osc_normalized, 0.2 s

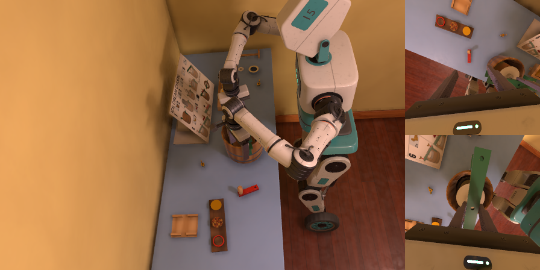R 402 75 256, -12 5 -99, -96 -25 10, 37. L 400 300 336, 0 0 -100, 54 -84 0, 90. Base. Camera 291 1143 1590, 17 -58 -79, -98 -6 -16

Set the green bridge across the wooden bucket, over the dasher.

[0.001, -0.015, -0.080, 0.019, -0.005, 0.014, 0.76, 0.000, 0.000, 0.000, 0.000, 0.000, 0.000, -0.41, 0.000, 0.000, 0.000]
